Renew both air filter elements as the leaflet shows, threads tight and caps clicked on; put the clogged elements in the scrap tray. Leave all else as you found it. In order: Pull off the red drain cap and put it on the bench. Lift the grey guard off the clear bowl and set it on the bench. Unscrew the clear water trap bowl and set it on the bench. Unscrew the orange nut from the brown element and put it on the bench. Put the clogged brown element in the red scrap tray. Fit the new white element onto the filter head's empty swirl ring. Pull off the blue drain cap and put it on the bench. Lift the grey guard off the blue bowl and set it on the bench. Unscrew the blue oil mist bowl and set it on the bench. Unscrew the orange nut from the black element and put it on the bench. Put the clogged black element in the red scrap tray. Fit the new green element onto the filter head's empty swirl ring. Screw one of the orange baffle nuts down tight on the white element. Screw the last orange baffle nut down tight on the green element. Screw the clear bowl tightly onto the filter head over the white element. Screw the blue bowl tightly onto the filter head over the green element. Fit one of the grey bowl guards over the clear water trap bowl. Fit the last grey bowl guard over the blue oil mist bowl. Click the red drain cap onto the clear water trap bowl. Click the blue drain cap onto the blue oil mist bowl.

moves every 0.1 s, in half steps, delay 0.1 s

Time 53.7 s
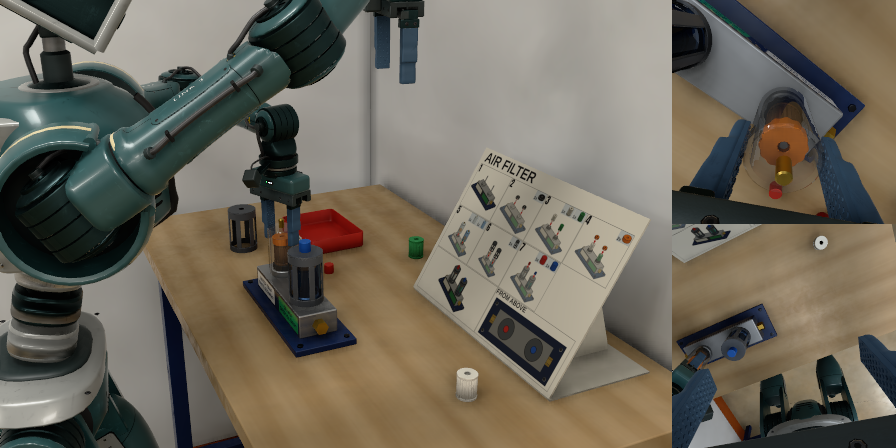C521 R514546530499600500525500403110e486525470 L468632588500600500413500549051e415575642

L502500500500388500500e498496502
L500500500500392500500
L500500502500410500500
L500500502500432500500
L500500500500462500500
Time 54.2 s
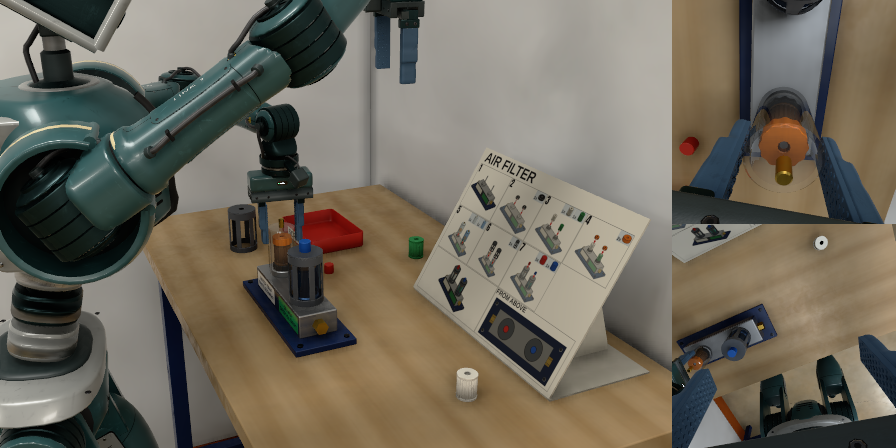C521 R514546530499600500525500403110e486525470 L468632588500600500408499460051e415575642

hold
hold
L500500500500526500514
L500500500500556500510
L500500500500582500500
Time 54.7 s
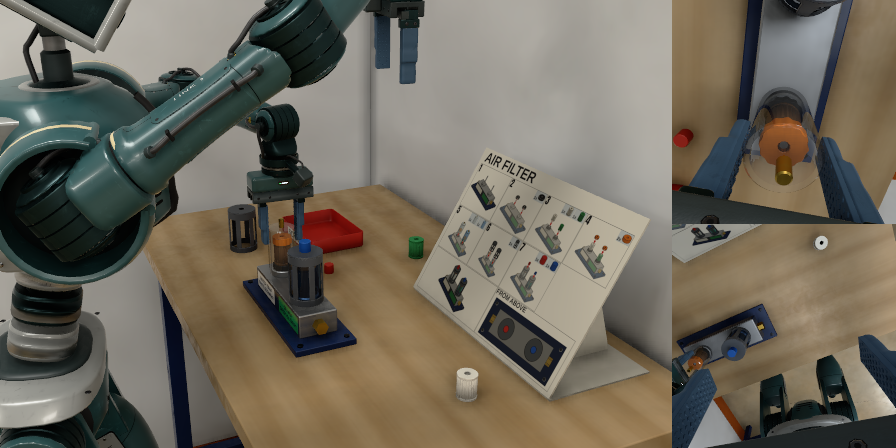C521 R514546531499600500525500403110e486525470 L468632588499600500401499485064e415576642

L500502500498602500500
L500500500498610500500e498490502
L500500500500612498500
L500500500500612498500
L498500500500612500500
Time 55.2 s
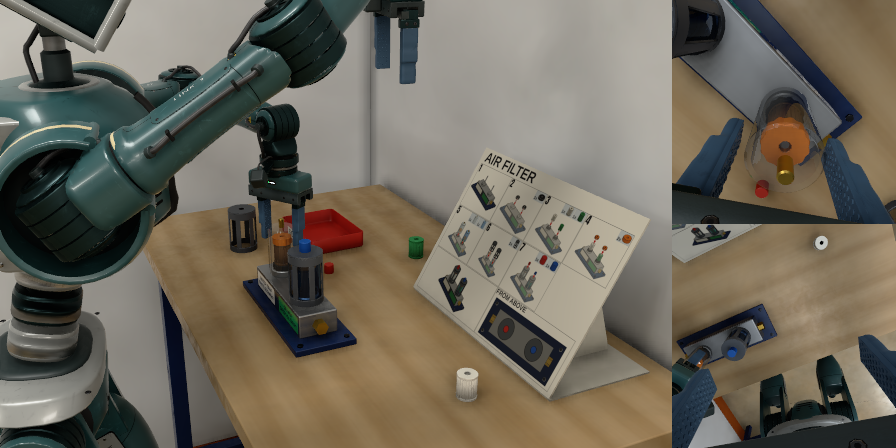C521 R514546530499600500525500403110e486525470 L468632588500600499430500571061e415575642

L500500502500610500500
L500500500500610500500
L500500500500612498500
L500500500500612498500e500492500
L500500500500612500500
